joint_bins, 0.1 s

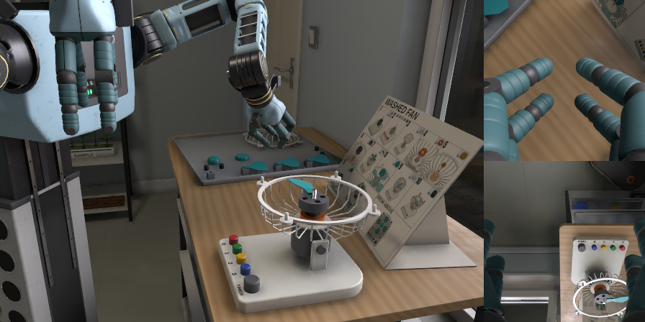R joints -15 111 45 121 -57 103 101, 343 -292 370, 0 0 -100, -57 82 0, 112, tips 19 -66 131, 19 66 131, -19 66 131, -19 -66 131. L joints 120 34 -128 119 -94 94 67, 421 248 190, 13 58 -80, 98 -19 3, 18, tips 18 17 131, 19 -17 131, -19 -18 131, -19 18 131. Torso joints 734. Base. Camera 673 -687 483, -32 88 -34, 94 34 1

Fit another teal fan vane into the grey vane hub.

128 128 128 128 128 128 128 255 128 128 128 128 128 128 128 128 128 128 128 128 125 137 124 121 138 130 147 42 128 128 128 128 128 128 128 128 128 128 128 128 128 128 128 128
